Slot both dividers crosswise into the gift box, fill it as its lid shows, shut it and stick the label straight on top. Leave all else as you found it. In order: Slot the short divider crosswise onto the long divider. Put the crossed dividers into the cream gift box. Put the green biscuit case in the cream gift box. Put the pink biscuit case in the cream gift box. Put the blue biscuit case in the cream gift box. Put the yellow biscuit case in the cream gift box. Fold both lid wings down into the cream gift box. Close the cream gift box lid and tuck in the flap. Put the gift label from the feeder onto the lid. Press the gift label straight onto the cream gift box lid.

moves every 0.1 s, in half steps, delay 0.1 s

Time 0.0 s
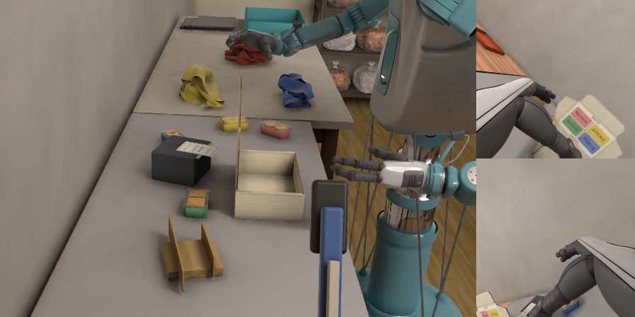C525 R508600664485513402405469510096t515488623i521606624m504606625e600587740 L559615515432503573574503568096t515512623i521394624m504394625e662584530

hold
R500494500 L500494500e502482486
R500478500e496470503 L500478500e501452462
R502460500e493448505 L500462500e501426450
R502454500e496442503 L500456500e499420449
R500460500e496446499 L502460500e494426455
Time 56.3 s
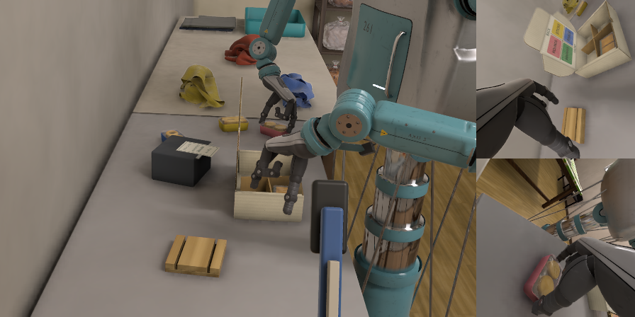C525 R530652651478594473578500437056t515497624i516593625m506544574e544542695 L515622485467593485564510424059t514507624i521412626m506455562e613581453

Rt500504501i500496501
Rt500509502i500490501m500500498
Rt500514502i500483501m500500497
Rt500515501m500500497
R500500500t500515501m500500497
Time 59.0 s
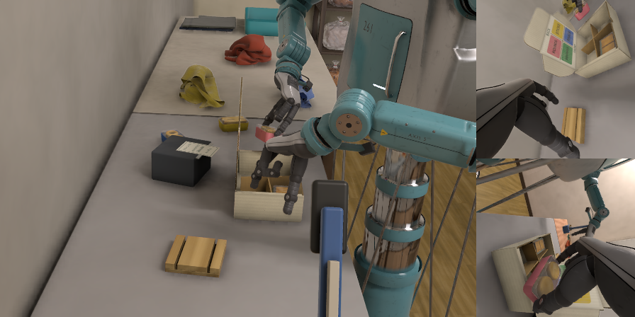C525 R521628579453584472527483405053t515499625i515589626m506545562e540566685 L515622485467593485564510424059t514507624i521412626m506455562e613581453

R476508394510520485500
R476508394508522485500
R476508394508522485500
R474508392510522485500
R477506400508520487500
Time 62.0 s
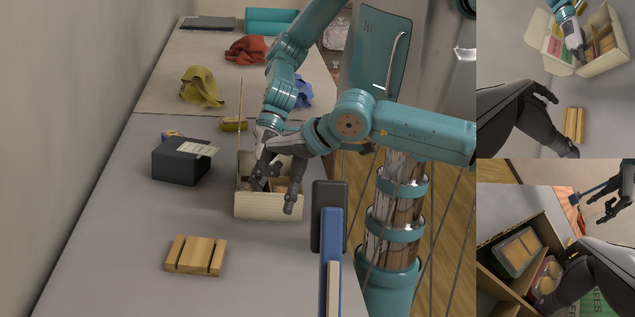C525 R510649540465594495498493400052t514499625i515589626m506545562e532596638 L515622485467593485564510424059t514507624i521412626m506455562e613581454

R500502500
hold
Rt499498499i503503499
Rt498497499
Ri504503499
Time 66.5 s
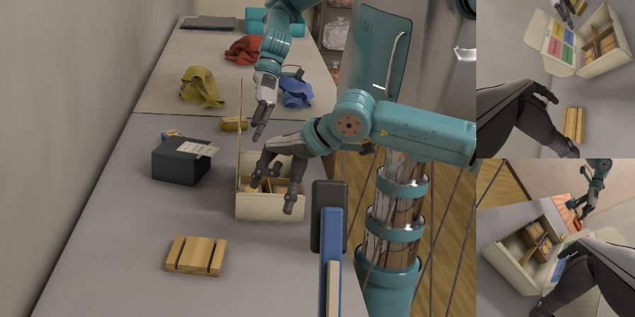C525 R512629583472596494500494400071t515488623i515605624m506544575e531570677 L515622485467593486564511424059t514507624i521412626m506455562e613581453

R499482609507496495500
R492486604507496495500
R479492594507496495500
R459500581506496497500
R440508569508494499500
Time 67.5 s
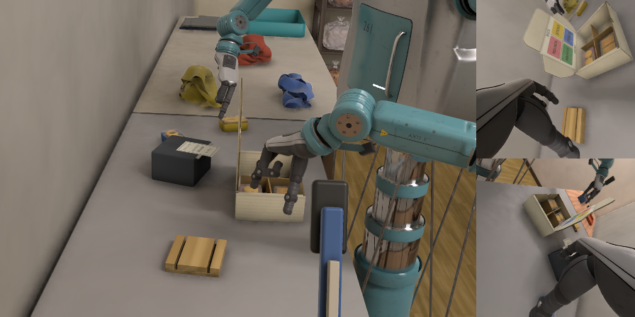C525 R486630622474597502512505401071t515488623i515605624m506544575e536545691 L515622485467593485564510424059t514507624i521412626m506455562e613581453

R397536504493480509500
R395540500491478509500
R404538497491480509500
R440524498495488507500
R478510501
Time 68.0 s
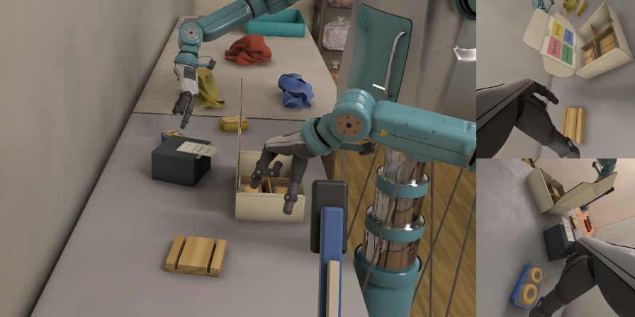C525 R460640622469594489529499404071t515488623i515605624m506544575e525563676 L515622485468593485564510424059t514507624i521412626m506455562e613581453

hold
hold
hold
hold
R499524504
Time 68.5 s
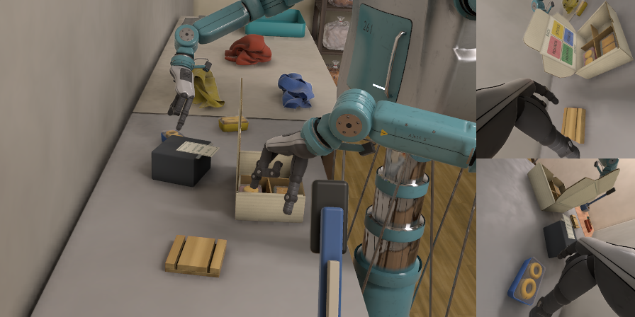C525 R459640622467594490529500404071t515488623i515605624m506544575e524565674 L515622485467593485564510424059t514507624i521412626m506455562e613581453

R501548504
R502556502e495524477
R500546502
R500526500
hold
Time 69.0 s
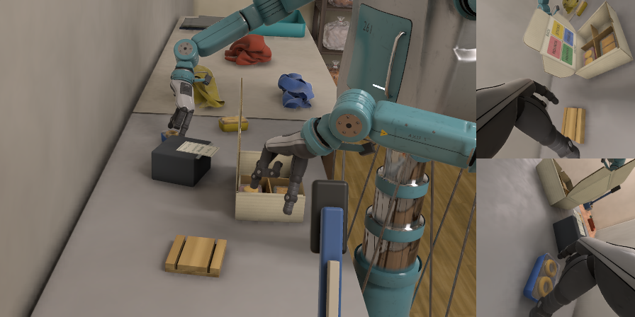C525 R459651623468594490529500404071t515488623i515605624m506544575e523570669 L515622485467593485564510424059t514507624i521412626m506455562e613581453

hold
hold
Rt500503501i500490502
Rt500504501i500489502
Rt500504501
Rt500505501i500494500
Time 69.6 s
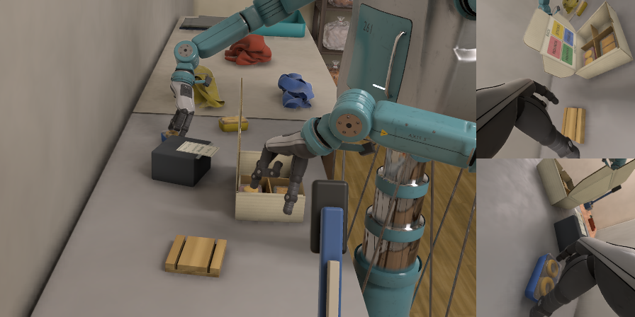C525 R459651623467594490529500404063t515492624i515595625m506544575e523571669 L515622485467593485564510424059t514507624i521412626m506455562e613581453

Rt500506500i500495500
Ri500495500
Rt500504500i500495500
Rm500500499
Rt500509502i501490501m500500497
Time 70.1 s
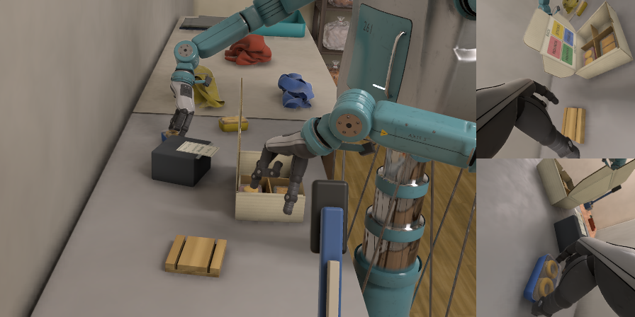C525 R459651623467594490529500404056t516496624i515591625m506544575e523571669 L515622485467593485564510424059t514507624i521412626m506455562e613581453

Rt500515503i501485501
Rt500515502m500500497
Rt500517501i500485500m500500497
Rt500516501m500500497
Rm500500497
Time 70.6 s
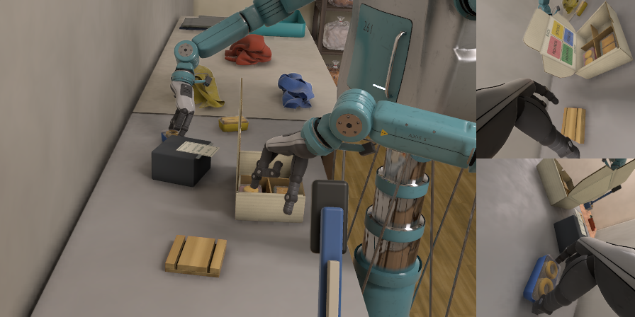C525 R459651623467594490529500404053t515498625i515589626m506544570e523570669 L515622485467593485564510424059t514507624i521412626m506455562e613581453

Rm500500497
R500492500 L511500493
R500460498m500500497 L546500474
R505428495 L581500454
R520408485m500500497 L596500446
R531404476 L585500453
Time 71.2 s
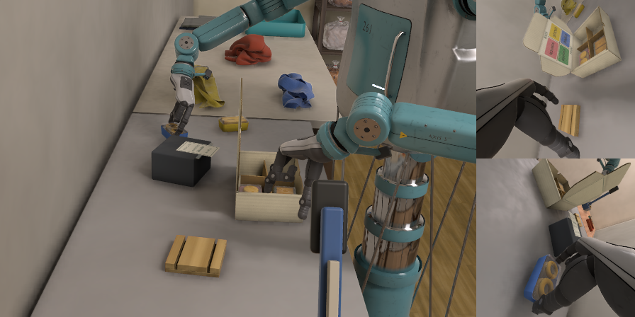C525 R460644622467594490529500404053t515498625i515589626m506544566e524566673 L524622480467593485564510424059t513507624i521412626m506455562e622575449

R536402471 L546500474
R534414472m500501499 L513500492
R521450483
hold
hold
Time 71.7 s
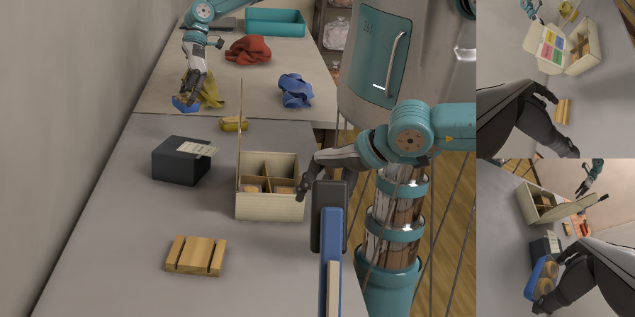C525 R468622616467594490529500404054t515498625i515589626m506545563e528554683 L535622473467593486564511424059t513507624i521412626m506455562e632562445

hold
hold
B499501498
B495506488
B488514472
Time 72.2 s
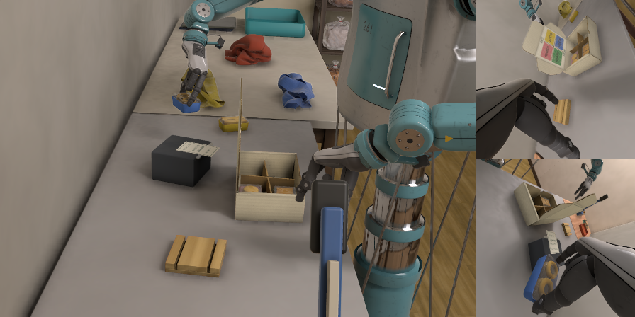C525 R468622616467594490529500404054t515498625i515589626m506545563e528554683 L535622473467593486564510424059t513507624i521412626m506455562e632562445

B481522456
B475528444
B472532437
B472533435
B474531439
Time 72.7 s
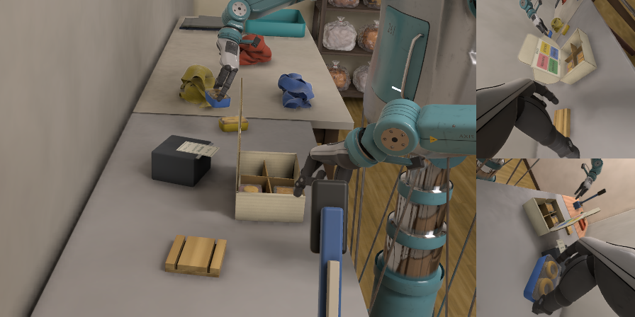C525 R495622632466594496510500400054t515498625i514589626m506545563e572554685 L533622479465593492548510413059t513507624i521412626m506455562e621562430

B478527447
B483520460
B490511477
hold
hold
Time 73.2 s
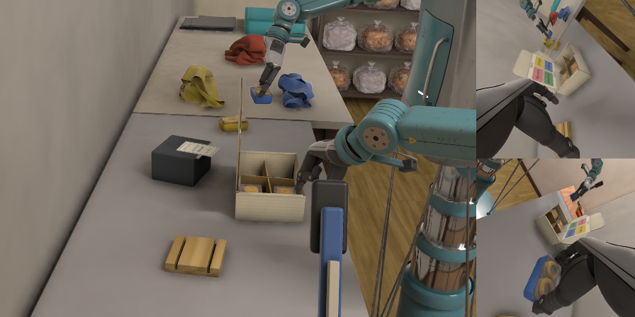C525 R518622640466594502494500400054t515498625i514589626m506545563e597554682 L532622483464593498534511406059t513507624i521412626m506455562e613562422

hold
hold
L502500498
hold
hold
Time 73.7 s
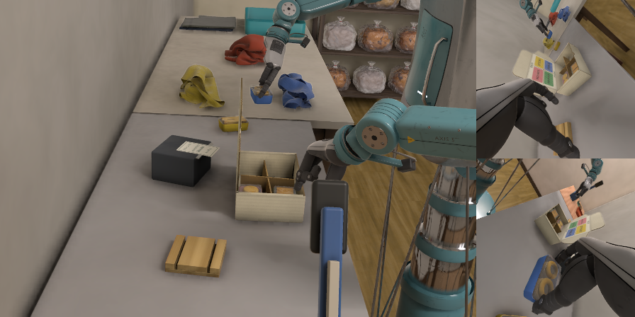C525 R517622640466594502495500400054t515498625i514589626m506545563e597554682 L532622483464593498534510407059t513507624i521412626m506455562e613562423

hold
hold
R506504458503494492500t499515501i502486500
R511508417506490487500
R514510397508490485500
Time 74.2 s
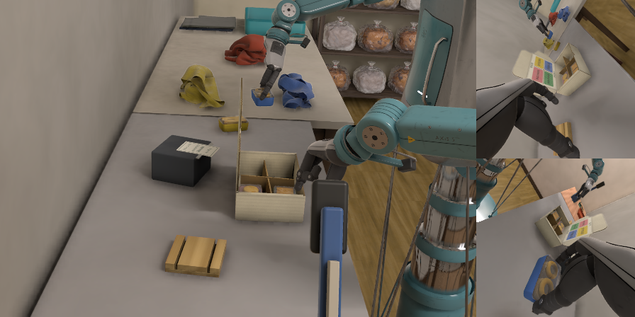C525 R518623635469595502497501400054t515498625i515589626m506545563e595555681 L532622483464593497534510406059t513507624i521412626m506455562e613562423

R516510399510492487500
R516512399509496493500
R516512399510498497500
R514510397510500501500
R514510397510504503500
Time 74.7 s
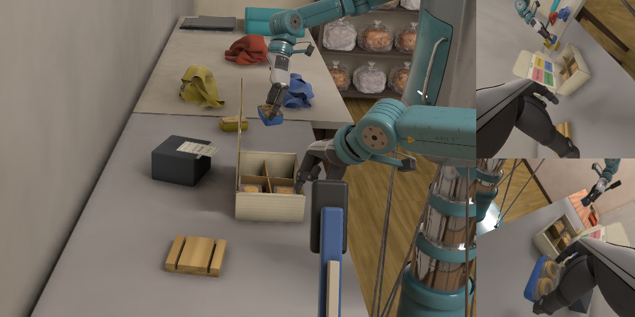C525 R523626605476596510502511401053t514498625i516589626m506545563e582564672 L532622483464593497534510406059t513507624i521412626m506455562e613562423

R516512399507508507500
R516512399505512509500e466536451
R518514399501516510500t501515501
R516514399494518511500
R517516401490522511500
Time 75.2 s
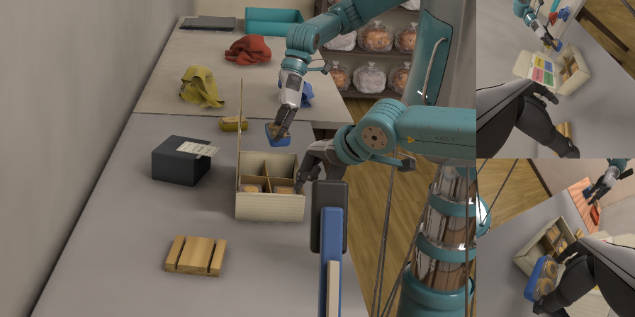C525 R526629581471594516492515401053t514498625i516589626m506545563e575572661 L532622483464593498534510406059t513507624i521412626m506455562e613562423

R514516409488524511500
R510508443491516509500
R503502480
hold
R500500502500500500500
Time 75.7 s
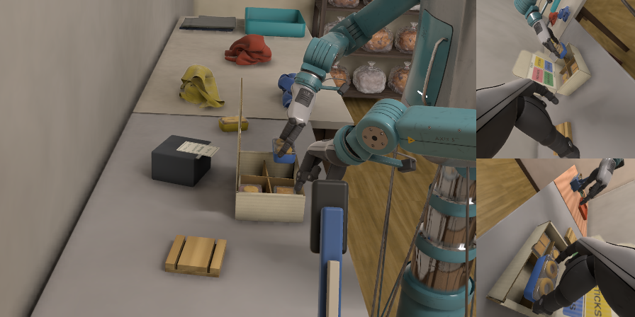C525 R529631566467593514478507403053t515498625i516589626m506545563e575583649 L532622483464593498534510406059t513507624i521412626m506455562e613562423

Rt502515501i500485499
R500504498
R501520492
R502538486498500500500
R501544490
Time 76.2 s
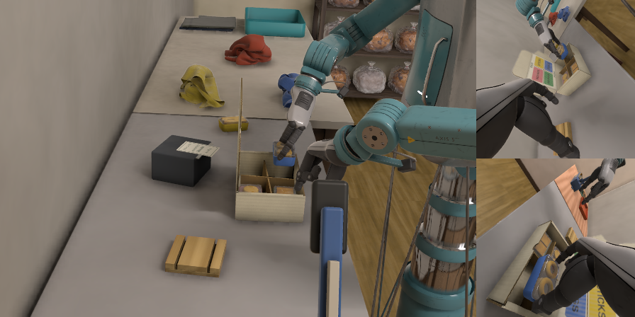C525 R529634565467593514478507403054t516498625i515589625m506545563e575584648 L532622483464593498534510406059t513507624i521412626m506455562e613562423

R501538494
R497522490
R494510483
R493504479
R493502479
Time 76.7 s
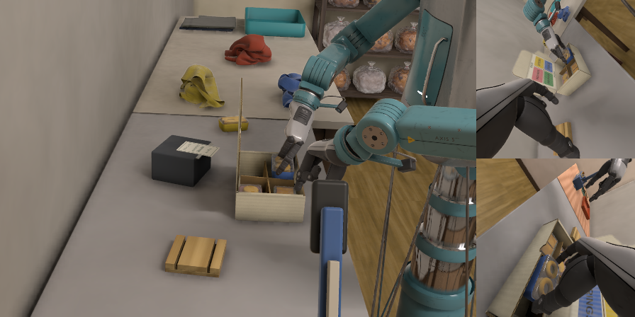C525 R528641561467593514478506403054t516498625i515589625m506545563e576588644 L532622483464593498534510406059t513507624i521412626m506455562e613562423

Rt499515501i501486500
R499500496
hold
hold
R504504519
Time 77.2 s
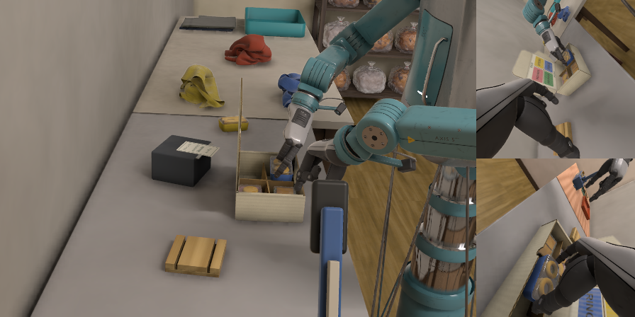C525 R527641559467593514478506403054t516498625i515589625m506545563e575588642 L532622483464593498534510406059t513507624i521412626m506455562e613562423

R506510533
R504520527
R501528510
R500532502
R500530500
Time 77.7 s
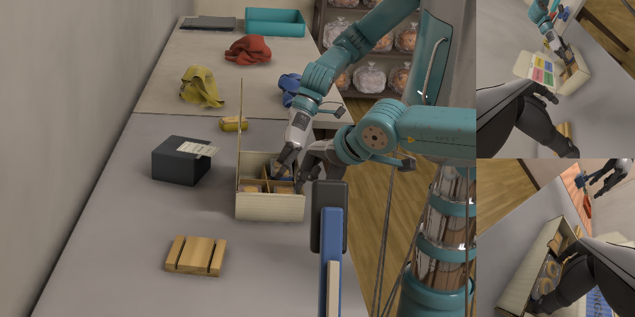C525 R528646564467593514478506403054t516498625i515589625m506545563e578588645 L532622483464593498534510406059t513507624i521412626m506455562e613562423

R502518500
hold
hold
hold
Rt496497499i503502499
